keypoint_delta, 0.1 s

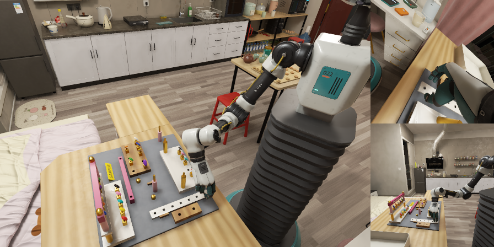R 113 746 522, 1 100 0, 42 0 -91, 38, tips 15 20 125, 24 73 126, 6 74 126, -10 40 66, -21 39 60. Base. Camera 801, 3 62 79, 100 -5 0

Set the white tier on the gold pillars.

R500504501501499496497499504t500500500i500499500m500500500r500500500l500500499 B500500500
